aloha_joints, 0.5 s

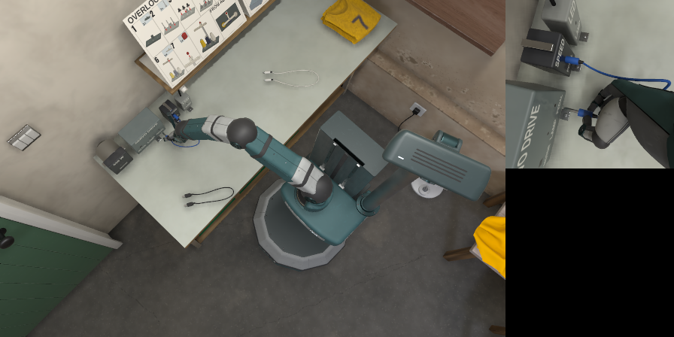R joints 70 50 88 20 134, 300 -626 40, 64 -51 -58, -64 8 -77, 2, tips 18 33 107, 18 57 108, 7 44 63. Torso joints 612. Base. Camera 444 110 1583, -20 -23 -95, -72 69 -2
[1.226, 0.877, 1.532, 0.342, 2.344, 0.03, 0.018, 0.033, 0.107, 0.018, 0.057, 0.108, 0.007, 0.044, 0.063, 0.612, 0.000, 0.000, 0.000]

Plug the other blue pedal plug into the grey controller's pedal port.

[1.228, 0.905, 1.497, 0.324, 2.360, 0.00, 0.018, 0.036, 0.105, 0.019, 0.053, 0.106, 0.007, 0.044, 0.063, 0.612, 0.000, 0.000, 0.000]
